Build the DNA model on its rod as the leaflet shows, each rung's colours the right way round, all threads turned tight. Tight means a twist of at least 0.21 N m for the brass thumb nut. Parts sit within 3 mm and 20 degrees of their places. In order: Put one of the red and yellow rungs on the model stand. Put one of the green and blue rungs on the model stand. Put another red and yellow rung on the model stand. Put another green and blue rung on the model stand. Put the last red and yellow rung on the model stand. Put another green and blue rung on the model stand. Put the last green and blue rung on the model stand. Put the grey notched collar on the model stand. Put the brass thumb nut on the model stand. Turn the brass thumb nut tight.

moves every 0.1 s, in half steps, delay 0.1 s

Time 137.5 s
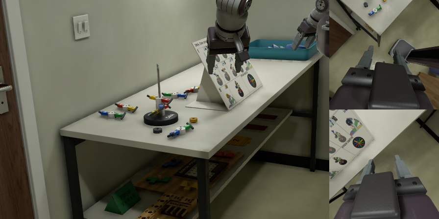C517 R640588743472580553589500546060e656475693 L536565546496580560600500506060e581469532

B498484498
B499492499
B502496500
B506494500
B512489499
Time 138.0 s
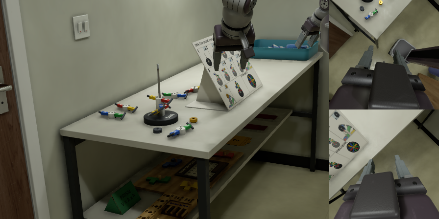C517 R644587748473580554589500546060e658475698 L539565551496580560600500506060e582469537

B518484498
B524478497
B529473497
B534468497
B538464496
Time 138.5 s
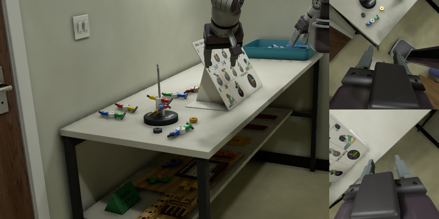C517 R639588763473580554589500545060e652475715 L532565567497580561600500505060e575469555

B542461496
B545458496
B548455495
B550453495
B551452495
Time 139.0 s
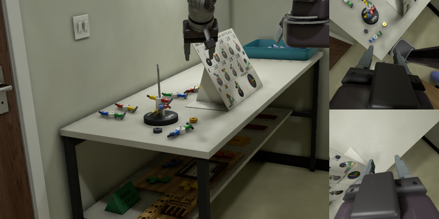C517 R629588793474580554590500543060e641475746 L519565599498580561600500503060e561469587

B553450495
B552451494
B552451494
B550452495
B549453495
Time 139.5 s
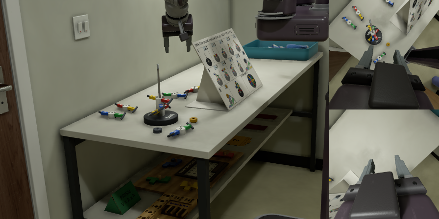C517 R618588830475580555591500542060e630475782 L504565638499580560600500501060e546469625

B546457495
B544459496
B540463496
B536466496
B531471497
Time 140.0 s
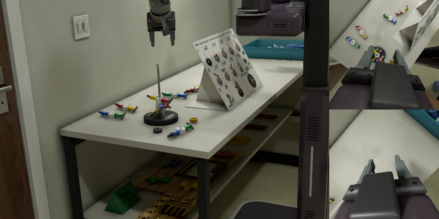C517 R609588860476580555592500540060e621475811 L492565671500580560600500499060e535469655

B526476498
B521481498
B516485498
B509491499
hold
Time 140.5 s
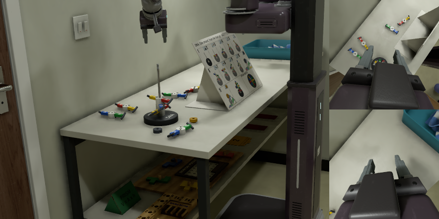C517 R605588875477580555592500539060e617475823 L487565686501580560600500499060e530469668

hold
hold
hold
hold
hold
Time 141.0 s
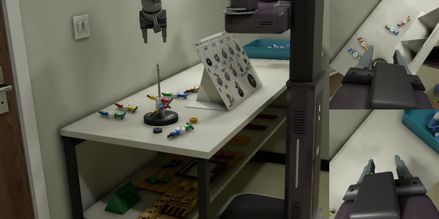C517 R605588875477580555592500539060e617475824 L487565686501580561600500499060e530469669

hold
hold
hold
E506500
E522500
